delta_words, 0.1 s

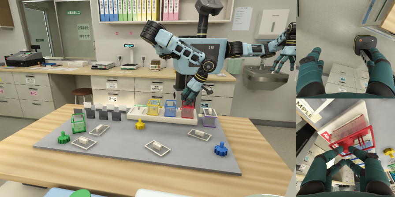R 204 311 847, -33 90 28, -64 0 -76, 8, tips 19 -11 131, 19 13 131, -19 5 130, -19 -6 130. L 797 172 985, 0 100 0, -99 0 -15, 112, tips 19 66 131, 19 -66 131, -19 -66 131, -19 66 131. Base. Camera 1281, 0 34 94, 100 0 0

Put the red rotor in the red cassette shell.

R down 5 tipaway 0 close 8t500503499i500495498m500496498r500503498 L right 0 tipaway 0 B500500500
